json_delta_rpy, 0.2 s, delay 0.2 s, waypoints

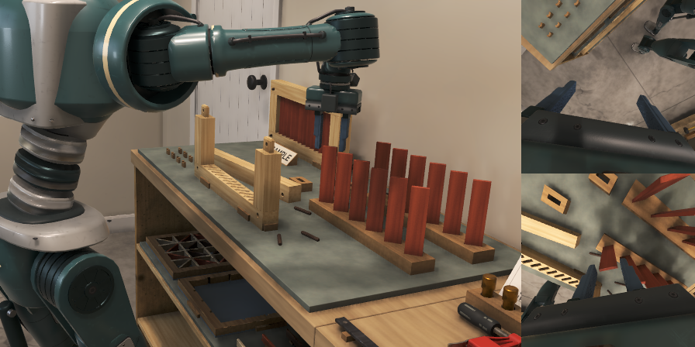R 509 -247 168, 0 0 -100, 37 -93 0, 42. L 330 363 272, 0 0 -100, -96 -27 0, 110. Base. Camera -611 -1037 484, 72 64 -27, 67 -74 4

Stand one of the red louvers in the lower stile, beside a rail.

{"right": {"position": {"x": -0.3, "y": 0.0, "z": -5.9}, "rotation": {"roll": 0.1, "pitch": 0.0, "yaw": 0.0}}, "left": {"position": {"x": -0.4, "y": 0.7, "z": 0.6}, "rotation": {"roll": 0.0, "pitch": 0.0, "yaw": -0.6}}, "base": {"forward": 0.5, "left": 0.0, "turn_left": 0.0}}
